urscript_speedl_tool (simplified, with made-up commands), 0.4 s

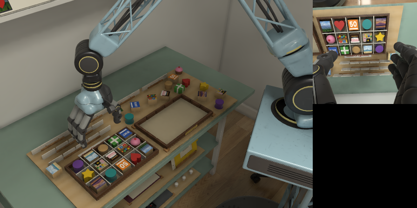R -185 769 813, 0 100 -1, -76 0 -65, 129, tips 0 -78 176, 30 74 178, 0 74 178, -30 74 178. Base. Camera 987, 1 63 78, 100 -2 0

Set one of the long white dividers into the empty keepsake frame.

speedl(in_tool([-0.041, 0.006, 0.041, -0.02, -0.01, 0.41]), a=5)
rq_move(61)
set_thumb([0.000, 0.009, 0.000])
set_index([0.000, -0.011, 0.000])
set_middle([0.000, -0.011, 0.000])
set_ring([0.000, -0.011, 0.000])
set_base([0.000, 0.000, 0.000])
